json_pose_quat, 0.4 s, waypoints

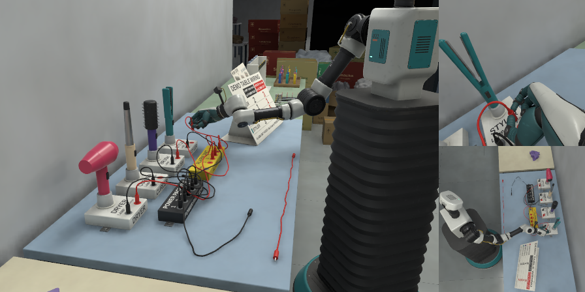R 645 -402 908, 79 14 -60, 18 -98 1, 2, tips 17 34 107, 18 57 108, 6 45 62, -10 43 56, -22 42 51. Base. Camera 994 1087 1379, -29 -90 -34, -95 30 0
{"arm": {"position": [0.645, -0.402, 0.908], "rotation": [0.035, -0.891, -0.082, -0.446], "gripper": 0.002, "thumb": [0.017, 0.034, 0.107], "index": [0.018, 0.057, 0.108], "middle": [0.006, 0.045, 0.062], "ring": [-0.010, 0.043, 0.056], "little": [-0.022, 0.042, 0.051]}, "base": [0.000, 0.000, 0.000]}

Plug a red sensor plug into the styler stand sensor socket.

{"arm": {"position": [0.653, -0.409, 0.869], "rotation": [0.034, -0.891, -0.082, -0.446], "gripper": 0.000, "thumb": [0.019, 0.048, 0.100], "index": [0.021, 0.044, 0.100], "middle": [0.006, 0.045, 0.063], "ring": [-0.011, 0.043, 0.056]}}
